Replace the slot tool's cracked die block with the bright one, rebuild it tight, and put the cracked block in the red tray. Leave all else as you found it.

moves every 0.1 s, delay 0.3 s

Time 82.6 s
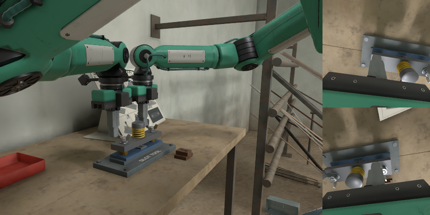C509 R489544446501600500551500586000e579484470 L471544416501600500552500586000e457489324

R511499462 L511500461e493502470
R487499463 L486500463e489495467
R466500478 L466500480
R462500503 L463501504
R473500527 L473500527
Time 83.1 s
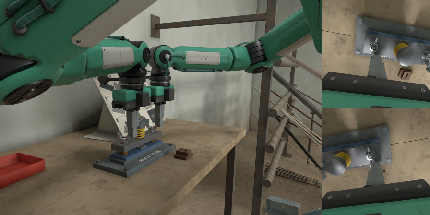C509 R502544443500600500551500586000e590486476 L484544413499600500552500585000e459492324

R497499538 L496499537
R523499534e526500515 L522498534
R538499514e534506515 L537498514
R539499488 L539498488
R522499468 L523499468
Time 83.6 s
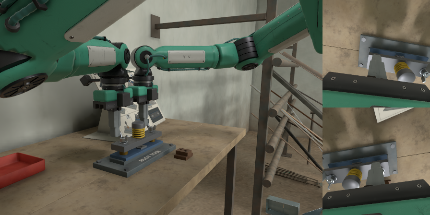C509 R490544448501600500551500586000e580483471 L473545418501600500552500586000e458490326

R498499459 L497500460
R475499470 L474501471e489493471
R461500491 L462501493e491489490
R466500514 L466500514
R483500527 L482499526
